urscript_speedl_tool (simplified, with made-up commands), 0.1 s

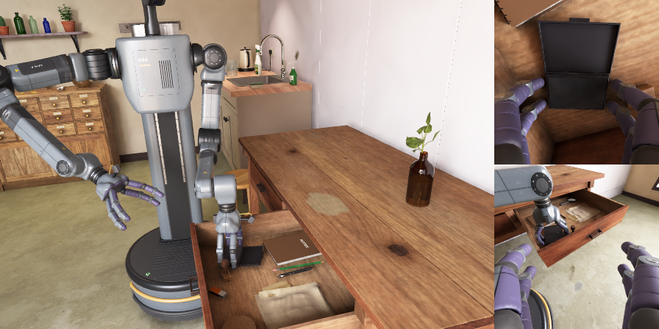R -386 548 1044, 78 53 -34, -40 0 -92, 151, tips 22 -88 176, 22 87 176, -22 87 176, -22 -87 176. L -95 746 1056, 0 100 0, -13 0 -99, 115, tips 22 68 177, 22 -66 177, -22 -67 177, -22 67 176. Camera 765, -2 36 93, 100 5 0

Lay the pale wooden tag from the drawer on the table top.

right: speedl(in_tool([0.000, 0.000, 0.000, 0.00, 0.00, 0.00]), a=5)
right: rq_move(0)
right: set_thumb([0.000, 0.000, 0.000])
right: set_index([0.000, 0.000, 0.000])
right: set_middle([0.000, 0.000, 0.000])
right: set_ring([0.000, 0.000, 0.000])
left: speedl(in_tool([0.000, 0.000, -0.025, 0.00, 0.00, 0.00]), a=5)
left: rq_move(60)
left: set_thumb([0.000, 0.000, 0.000])
left: set_index([0.000, 0.000, 0.000])
left: set_middle([0.000, 0.000, 0.000])
left: set_ring([0.000, 0.000, 0.000])
